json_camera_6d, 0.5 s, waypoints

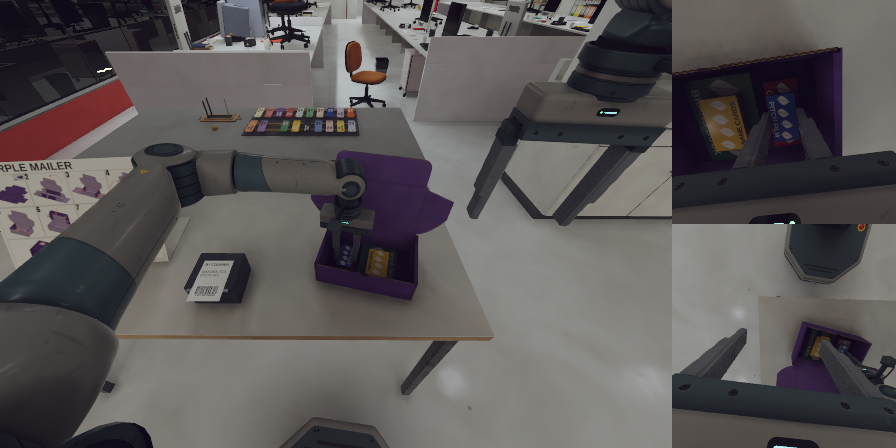R 271 -18 366, 0 71 70, -99 -8 9, 114. L 29 88 712, 0 71 70, -97 -16 17, 39. Base. Head 7 44. Camera 1378, 0 -71 -70
{"right": {"position": [0.271, -0.018, 0.366], "rotation": [-0.122, 0.698, -0.705, -0.993, -0.083, 0.090], "gripper": 0.114}, "left": {"position": [0.029, 0.088, 0.712], "rotation": [-0.234, 0.682, -0.692, -0.972, -0.161, 0.170], "gripper": 0.039}, "base": [0.000, 0.000, 0.000], "head": [0.123, 0.774]}

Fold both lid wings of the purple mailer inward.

{"right": {"position": [0.269, -0.033, 0.402], "rotation": [-0.057, 0.698, -0.714, -0.998, -0.043, 0.037], "gripper": 0.074}, "left": {"position": [0.027, 0.060, 0.684], "rotation": [-0.234, 0.682, -0.693, -0.972, -0.161, 0.170], "gripper": 0.054}, "base": [0.000, 0.000, 0.000], "head": [0.126, 0.775]}
